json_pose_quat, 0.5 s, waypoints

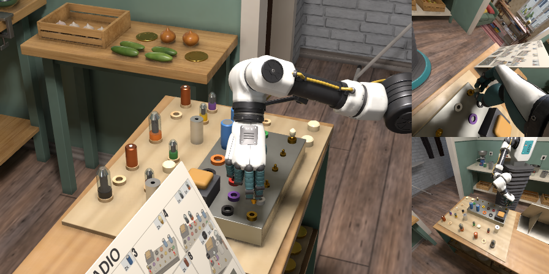R 492 -288 128, 0 0 -100, 30 95 0, 5, tips 15 36 124, 24 58 125, 7 55 125, -10 43 56, -22 42 51. Base. Camera 799 662 882, -18 -83 -53, -98 22 0
{"arm": {"position": [0.492, -0.288, 0.128], "rotation": [0.002, -0.152, -0.988, 0.000], "gripper": 0.005, "thumb": [0.015, 0.036, 0.124], "index": [0.024, 0.058, 0.125], "middle": [0.007, 0.055, 0.125], "ring": [-0.010, 0.043, 0.056], "little": [-0.022, 0.042, 0.051]}, "base": [0.000, 0.000, 0.000]}

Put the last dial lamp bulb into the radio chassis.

{"arm": {"position": [0.495, -0.284, 0.112], "rotation": [0.001, -0.152, -0.988, 0.000], "gripper": 0.000, "thumb": [0.017, 0.049, 0.120], "index": [0.022, 0.049, 0.122], "middle": [0.006, 0.051, 0.123], "ring": [-0.010, 0.042, 0.056], "little": [-0.021, 0.042, 0.051]}}
